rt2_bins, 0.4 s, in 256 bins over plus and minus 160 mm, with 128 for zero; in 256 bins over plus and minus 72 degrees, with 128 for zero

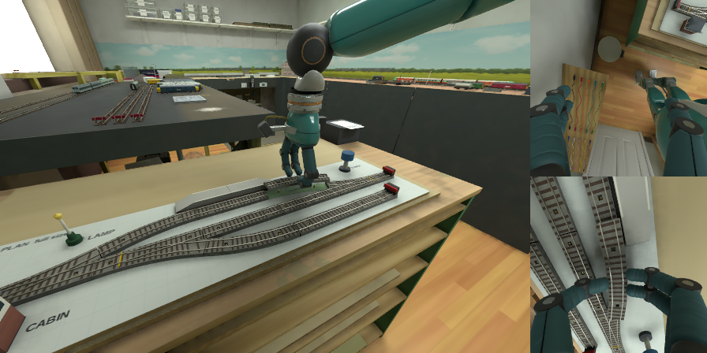R 391 -360 42, 1 -1 -100, 88 -47 2, 20, tips 0 -21 130, 12 17 131, -12 17 131. L 272 377 342, 0 0 -100, -9 -100 0, 126, tips 0 75 145, 12 -74 147, -12 -74 147. Base. Head -43 30. Camera 174 -62 255, 64 -59 -49, -68 -73 0

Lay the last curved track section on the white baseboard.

0 127 129 117 128 128 128 243 128 128 128 128 128 128 128 128 128 128 128 128 128 128 128 0 128 128 128 128 128 128 128 128 128 128 128 128 128 128
